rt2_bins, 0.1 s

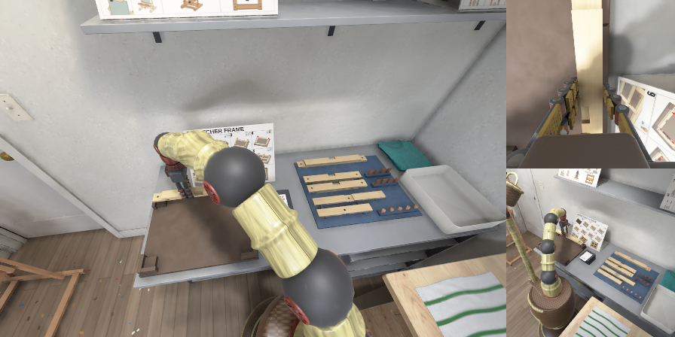R 555 481 896, 0 -1 -100, 99 14 0, 39. Base. Camera 56 197 1613, 66 -1 -75, -1 -100 0

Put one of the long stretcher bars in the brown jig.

0 128 127 124 130 128 128 253 128 128 128
